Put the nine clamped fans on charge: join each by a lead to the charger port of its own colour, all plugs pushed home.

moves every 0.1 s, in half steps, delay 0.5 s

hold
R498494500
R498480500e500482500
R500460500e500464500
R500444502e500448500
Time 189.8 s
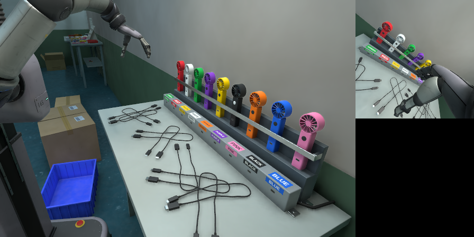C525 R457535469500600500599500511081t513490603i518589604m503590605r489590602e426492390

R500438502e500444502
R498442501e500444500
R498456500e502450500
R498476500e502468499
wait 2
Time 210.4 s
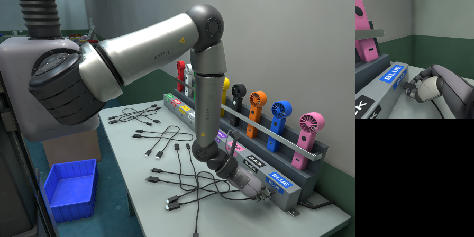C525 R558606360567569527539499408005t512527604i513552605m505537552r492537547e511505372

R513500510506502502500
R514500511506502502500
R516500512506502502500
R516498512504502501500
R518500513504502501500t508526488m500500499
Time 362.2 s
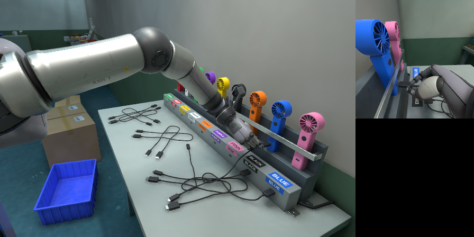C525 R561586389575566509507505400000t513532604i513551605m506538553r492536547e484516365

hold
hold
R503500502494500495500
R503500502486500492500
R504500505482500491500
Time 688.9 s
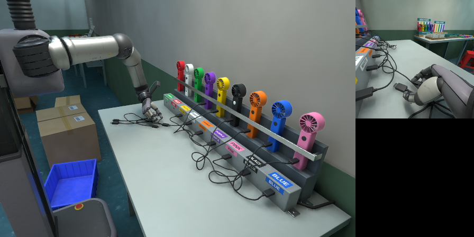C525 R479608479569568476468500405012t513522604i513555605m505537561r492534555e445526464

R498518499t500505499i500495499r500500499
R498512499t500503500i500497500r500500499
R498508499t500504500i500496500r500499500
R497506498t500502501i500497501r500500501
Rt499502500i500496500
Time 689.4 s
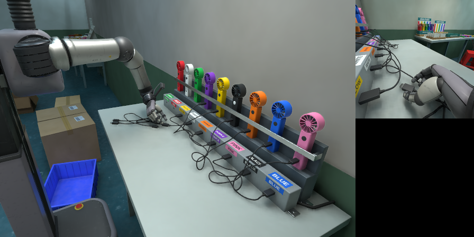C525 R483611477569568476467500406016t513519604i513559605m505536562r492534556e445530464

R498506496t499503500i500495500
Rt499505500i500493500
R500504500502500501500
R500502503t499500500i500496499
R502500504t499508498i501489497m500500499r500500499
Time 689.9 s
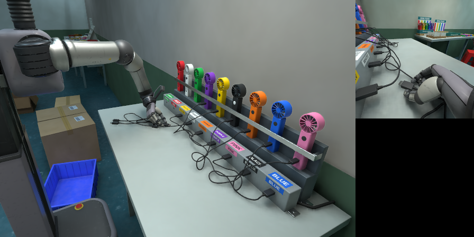C525 R483613477569568476467500406011t514523604i513555606m505536562r492534556e445532464

R502496504t500515496i502482494m500500497r500500497
R502490504t501520494i503479492
R500482503m500500497
R500474500t501514496i503485495m500500497r500500498
R498478499t501510497i502489496r500500498
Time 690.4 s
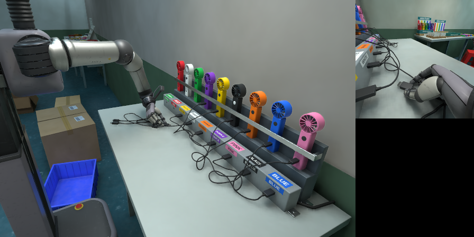C525 R482613477569568476467500406007t514525605i513552606m505537562r492534556e445531464

Rm500500497r500500498
Rr500500498
Ri501489497m500500497r500500498
hold
Rm500501498r500501498
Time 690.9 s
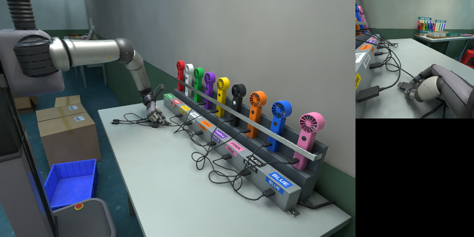C525 R483611477569568476467500406006t513525605i514551606m505537558r492534553e446528463

R486494502500498500500
R466486505500494500500
R437464500500490500500
R414440485500484500500r500501499
R400418477501480498500
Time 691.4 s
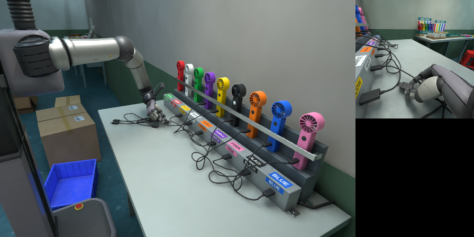C525 R483610477569568476467500406006t513525605i513550606m505537554r492534550e446528463

R395406476500476500500t501513497i502487496
R408418508500470500500t501514496i503485495
R434446558498464499500t501516495i503484494e468466516
R478484596498458499500t501518494i503482493m500500499e478514526
R529516607498456499500t501512497i501487496r500501499e504554518
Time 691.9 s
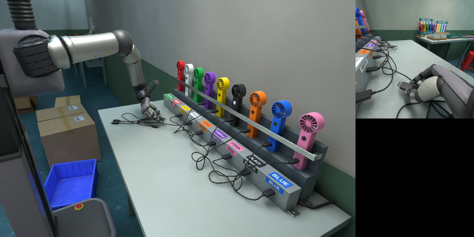C525 R473604477570569481474500404007t513525605i513550606m505538553r492535548e444516463

R572540594500452500500i501488496e517562508
R600554573500448500500t502513496i502486495e532566491
R609556555500448500500t502515495i502484494e531554486
R600552543500452500500t502517495i503483494
R583542533500460500500t502519494i503482493
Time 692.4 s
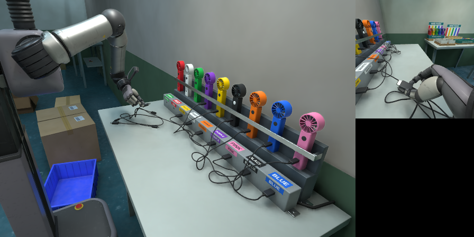C525 R459592485573568499498500400006t512525605i514550606m505538553r492536548e439509465

R562532524500468500500t503521493i504480492
R541520516500478500500
hold
R509502502t502515496i503485495
Rt501510497i502489496
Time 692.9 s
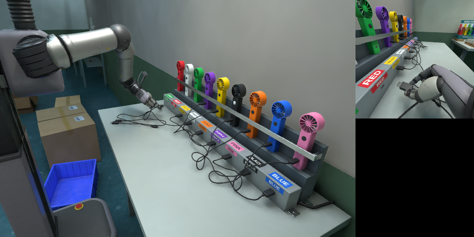C525 R478602501569568524532500405006t512525605i513550606m505538553r492537547e444520464

Rr500499500
Rt501511497m500500501
R498498499501500498500r500499501
R499500494504502495500
R500500493507504490500
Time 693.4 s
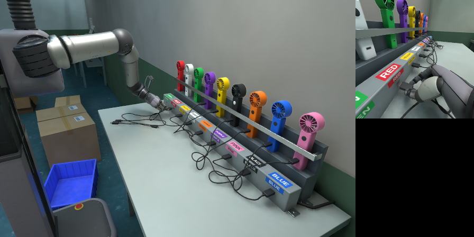C525 R485606504565569532544500410006t512525605i513550606m505538553r492537547e445522463

R502500494
R504498498504504495500
R503498502
R502500504
R498500506
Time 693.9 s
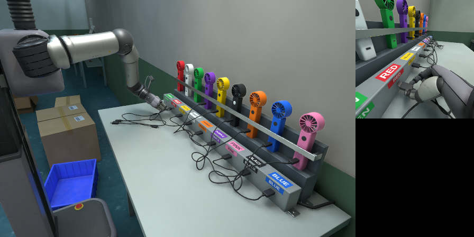C525 R486606503567567532543500410007t512524605i513550606m506538553r492536547e445522463

R498500506
R498498506
R498500506
R496500505
R496500505
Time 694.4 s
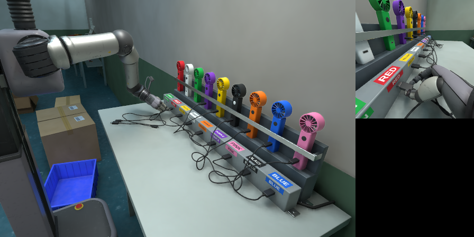C525 R486606503569565532541501409007t512524605i513550606m506538553r492536548e445523463

Rt501513497i502487496
Rt501515496i503485495
Rt501516495i503484494m500500499r500501499
Rt501517495i503481493
Rt501518494i503479492
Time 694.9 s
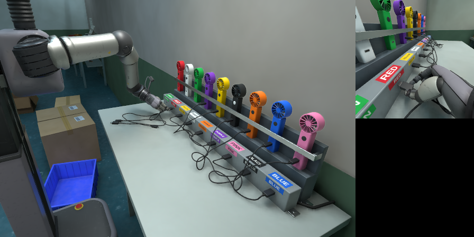C525 R486606504569565532541501409007t512525605i513550606m506538553r492536548e445524464

Rt501519493i504479491
Rt501517494i504481492
Rt501520493i504478491
R502496501
R504496498501498498500t504517494i498481492
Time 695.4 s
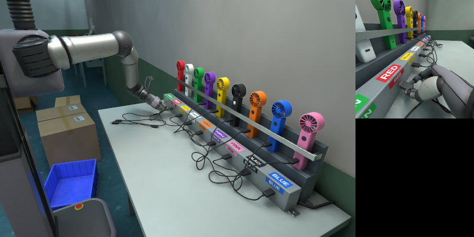C525 R486606504569565532541501409006t512526605i513551606m506538553r492537547e445524464

R505498496502496497500t506511497i499487495
R505498496501498498500t507510498i500489496
R504496501500504503500
R505496504499506504500
R506498505500502503500t505514496i502487496
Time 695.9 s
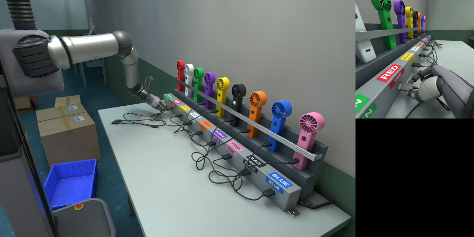C525 R486606504569565532541501409005t508527604i515550606m506538553r492537547e445524464

R508500503t505516496i502485495
R506500502501498498500t505517495i503483494
Rt506518494i504480492
R506500502t506519493i504478491
Rt507520493
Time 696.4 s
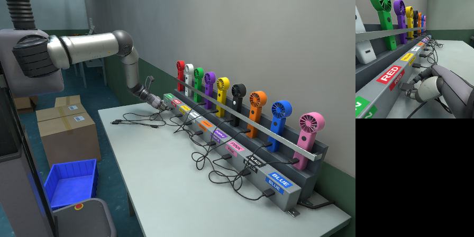C525 R487606504569565532541502409006t510525605i513550606m506538553r492537547e445523463

hold
hold
R502498501
R500498500t507517494i503480492
R497498498t507516495i503481493
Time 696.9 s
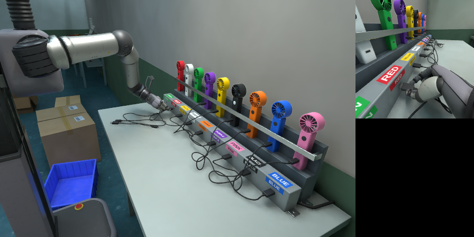C525 R487606504569565533542502409005t510527604i513551606m506538553r492537547e445523463

R494500495i502482493
R492500494t506515495
R492498494t504513496i499484494
R492498494t502509498i502489497
R492498497t499508498i501491497m500500501r500499501
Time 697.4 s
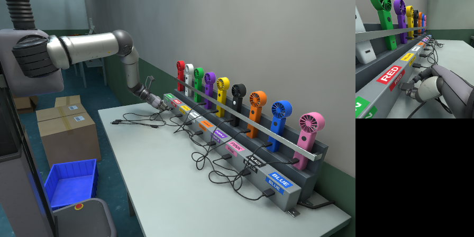C525 R487606504569565533542502409005t511526604i514551606m506538553r492537547e445523463

Rm500500502
Rr500499502
hold
hold
R497500500499500502500t499510498i502488497
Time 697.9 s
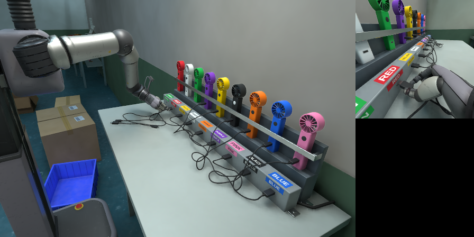C525 R486606503569565533542502409006t515525605i513551606m506538553r492537547e445522463

R497500500496498502500t499511497
R499500502495498504500i502488496m500500499r500500499
R499500502495498504500
R499500502496498502500
R497500500496498502500
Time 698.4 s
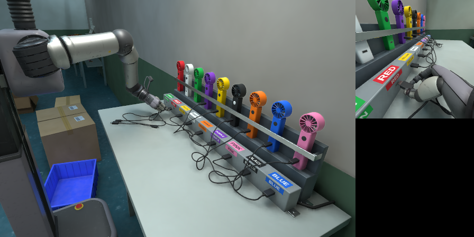C525 R485606503569565533542502409007t514525605i513551606m506538554r492535549e445522463

R497498500
hold
hold
hold
R502498501
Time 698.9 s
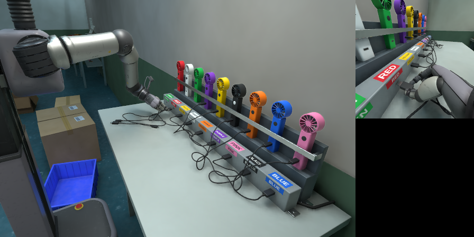C525 R485606503567567532543500410007t513525605i513550606m506538554r492535548e445522463

R504498501502498501500t500510497i502490497
R506498502t499509498i501491498m500500501
R504498501r500500501
R504498501t500508498m500499502
R504498501i502491497r500500502
hold
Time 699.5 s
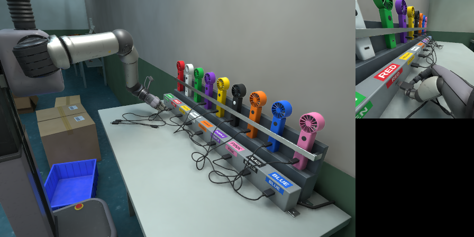C525 R485606503566568532543500410007t513525605i513550606m506538553r492535548e445522463

R502498501i501492497m500500501
Ri501493498
hold
Rt502508498m500500501r500499501
hold
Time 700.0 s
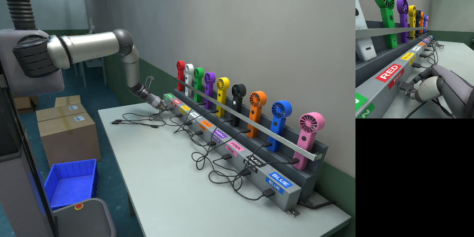C525 R486606503566568532544500410007t511524605i513550606m506537555r492535549e446522462

hold
R500498500501502498500
R497498500501506498500
R497496500501510498500
R499496502500510500500
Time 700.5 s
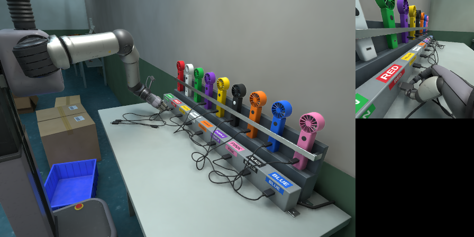C525 R487606504566568532544501410006t511525605i514551606m506537556r492535550e446522462

hold
hold
R502498501
hold
hold
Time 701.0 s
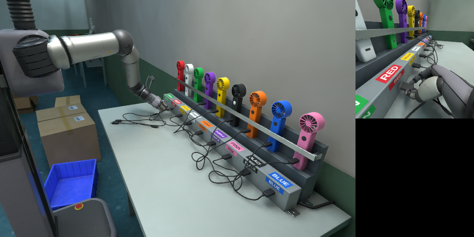C525 R487606504567567531541501409006t511525605i514551606m506537557r492534551e445523463

hold
R498500499503500500500t503509498i501490497
R498500496504500501500t504510498i501489497m500500499r500501499
R498500496506500502500t504511497i502488496m500500498r500501498
R499498494t503508498i501491497
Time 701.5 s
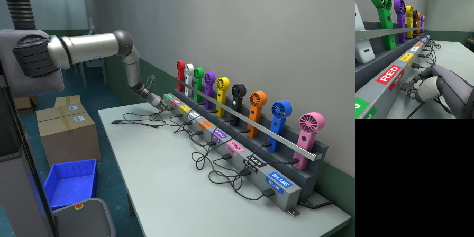C525 R487606504568568529539501408006t511525605i514551606m506537557r492534551e445523463

R501498496503500502500i501493498m499500500
Rt502508498m500500501r500499501
R502498501
Rm500500501
R500500503
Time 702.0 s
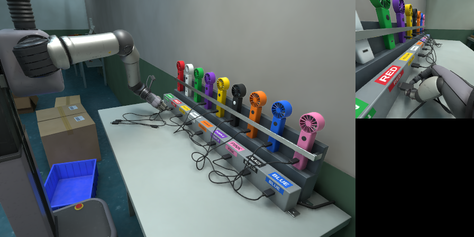C525 R487606503567567531539504408006t512525605i514550606m506537555r492535549e446523462

R499500504t502508498i501491497
R501500506t502509498i501490497
Rt502510498i501489497m500500499r500501499
R499498504t502511497m500500498
Rt502512497i502488496r500501498
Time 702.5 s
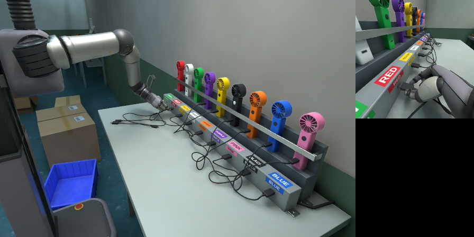C525 R487606503566568532539504408006t512525605i513551606m505537556r492534550e446522462

Ri502487496m500500498
Rt502512497m500501498r500501498
hold
hold
R500500503498500499500
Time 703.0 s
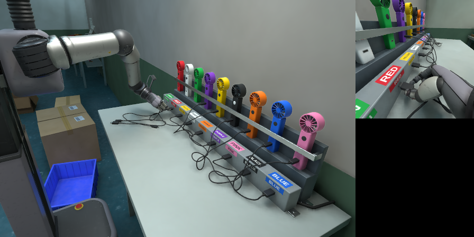C525 R487606504566568531539504408006t512525605i513551606m505537555r492535549e446523462

R499500504497500498500
hold
R499500504497500498500
R499500504
hold
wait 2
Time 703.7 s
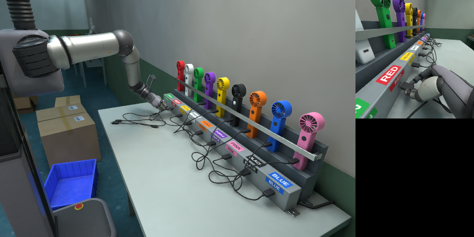C525 R487606504567568530539503408006t512525605i513551607m505538553r492536547e446523463

Rt501516495i503482493
R500500503498500499500t501520493i504478491
R503500502500498497500t501521493
R504500501
R505498504500500500500
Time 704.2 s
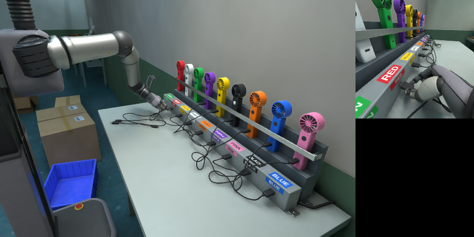C525 R487606504567568530539502408006t513525605i513551607m505538553r492536547e445524463

R506496505499504504500
R506498505500502503500
hold
R505502504501498498500
R505500504501498498500
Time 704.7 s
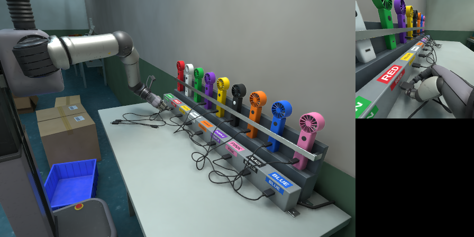C525 R487606504568567530539501408006t511526605i513551606m505538553r492536547e445524463

Rt505520493
hold
hold
R505500506t506528488i506471485
R508502506t506530486i506469483
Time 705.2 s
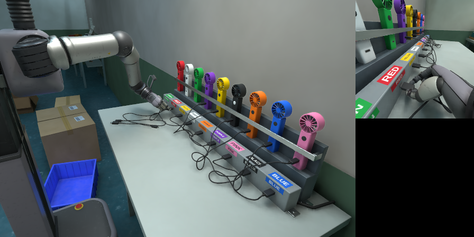C525 R487606504568568529538502408005t510526605i513551606m505538553r492536547e445524463

R508502506501500498500
R510502507
R508502509502498497500
R508502509
R510502507504498498500
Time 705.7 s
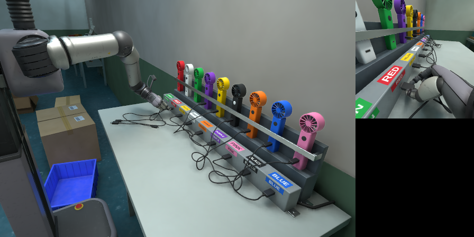C525 R487605504568568529538502408005t511526605i513550606m505538553r492536547e445524463

R511502508
hold
hold
hold
R511502508t508530486i507466482
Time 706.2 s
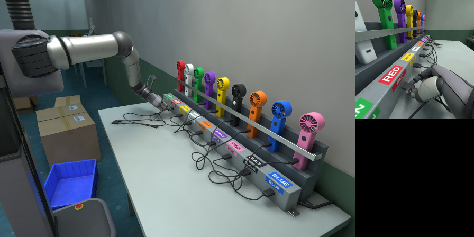C525 R488606505568567530539502408004t510528604i513551606m505538553r492536547e445525463

R513502510
hold
R514502511501500498500
Ri507466481
R516502512501500496500
R517502510
R517502510
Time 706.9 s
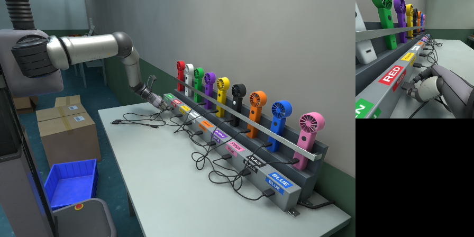C525 R488606505568567531538503408004t510528604i513552606m505538553r492536547e445525463

R517502510501498498500t507531485
hold
hold
hold
hold
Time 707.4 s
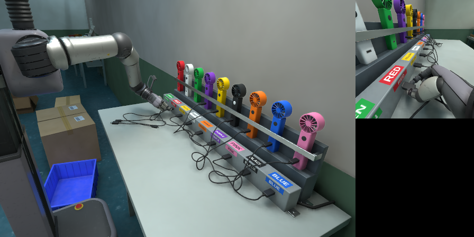C525 R489606505569565530538503408004t510528604i513552606m505538553r492536547e445526464

hold
R508502506
R505502504t505524490i505472487
R500502503t502508498i502490497
R497502500t500499500i500501500
Rt499498500i499502500
R498500499t499497500i499502500
R497498498t500496499i500503499
R491494496t502490500i500510498m500498503r500499504
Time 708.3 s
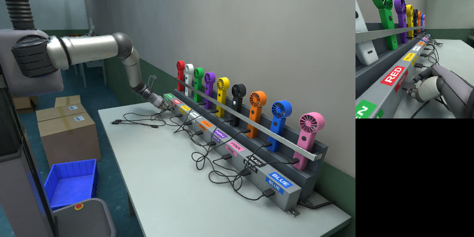C525 R489606505569565531538503408004t509528604i513552607m505538553r492536547e445525464

R480484493t503492500i500508498m500499503
R473474489500498500500t503499501i500500499m500499506r500499504
R471474498497488500500m500500505r500499504
R473480512496474502500m500500505r500499504
R474490531493454502500i500498500m500500502
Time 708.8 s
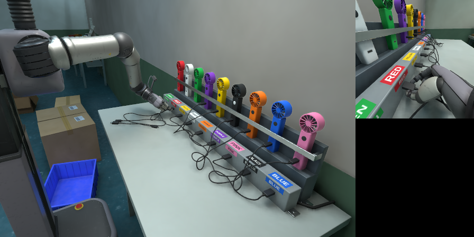C525 R489606505569565531539503408010t509524604i513556606m505538553r492536547e445525464

R475496546493438502500m500500502r500499502
R478502559494430501500
R482508564497426500500
R488518559497432500500
R493526550500442500500
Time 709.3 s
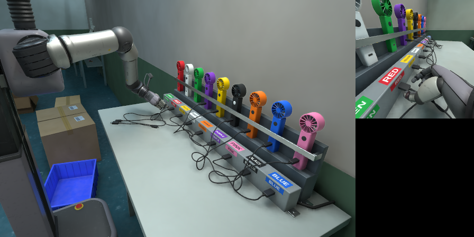C525 R484602506566566536547502412014t512521605i513558605m505536560r492534554e445518463

R501530536500458500500
R503528525500470500500
R503518512
R501508506500492500500
hold
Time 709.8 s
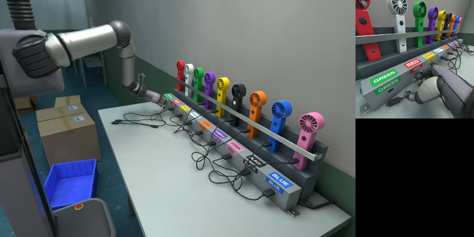C525 R480604518541568561583500444013t512521605i513558605m505536562r492534555e444516463

hold
hold
R500510503
R499520504
R499528504
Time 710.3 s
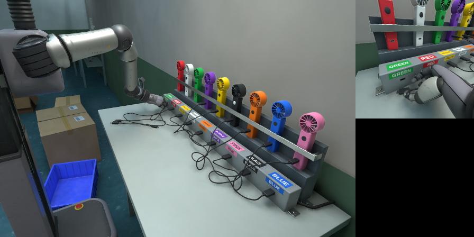C525 R480608523530568567591500459013t512521605i513558605m505536562r492534555e445518462

R498524503
R494516501
R490508497e506512495
R484502495e509508492
R479500494e510506490
R472500497e501502498
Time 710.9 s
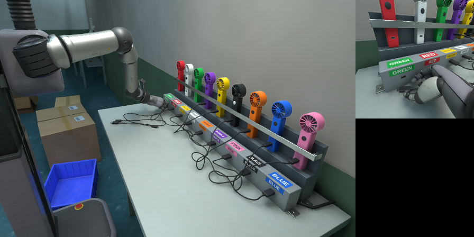C525 R480612523530568567591500459013t512521605i513558605m505536562r492534555e445522463

R471500498e499502502
R470500503
R474498505
R482498504
Ri500499500
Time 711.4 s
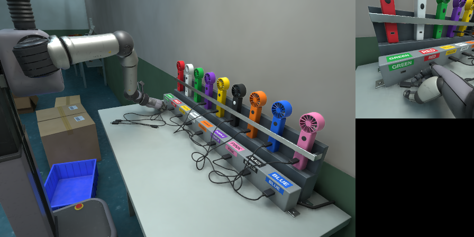C525 R477613523530568567591500459013t513522605i513558605m505536562r492534555e446524462

hold
R497500500
hold
Rt499499499
hold
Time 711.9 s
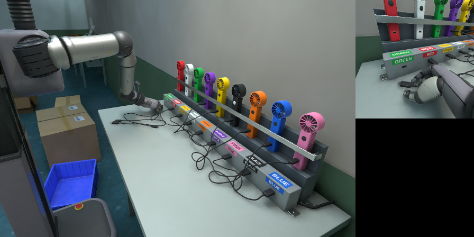C525 R472613523530568567591500459012t513522605i513558605m505536562r492534555e445524463

hold
hold
R499500502
Rt500507499i501492498
Rt501515496i502485495m500500498r500500498
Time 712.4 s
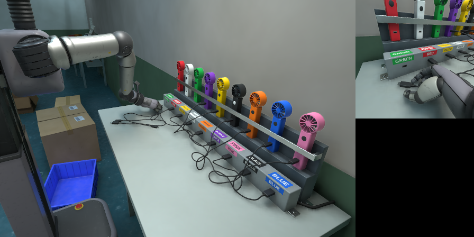C525 R472613523530568567591500459012t513522604i513557605m505536562r492534555e445524463

Ri502486496m500500497
Rt500495502i499507502m500500501r500500501
Rt499490503i498511504
R498500499t499489503i498512503m500500502
Ri499505501
hold
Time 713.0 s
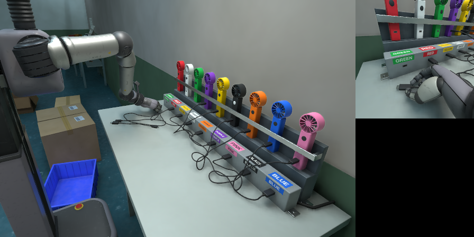C525 R472614524530568567591500459000t513530602i514548602m505536560r492534554e445524463

R500502500500496500500
R502500501500484500500
R503500502500472500500i500501500
R504498505500460500500t499499500
R505498506500456500500t498500499
